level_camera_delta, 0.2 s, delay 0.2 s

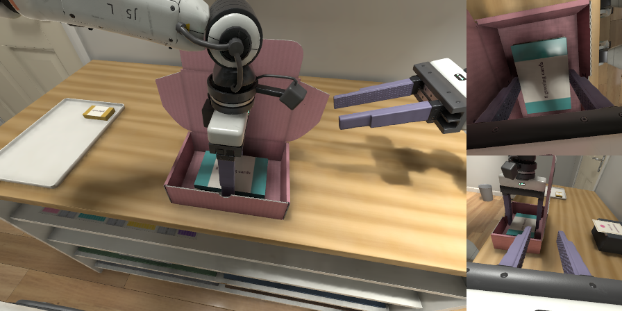R 196 227 311, -93 34 15, 16 0 99, 50. L 0 345 270, 0 100 1, -17 1 -98, 92. Base. Head 10 48. Camera 382, 0 74 67, 100 0 0

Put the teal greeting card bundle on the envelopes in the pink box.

R500500500 L500506500500500500497 B500500500 E499499
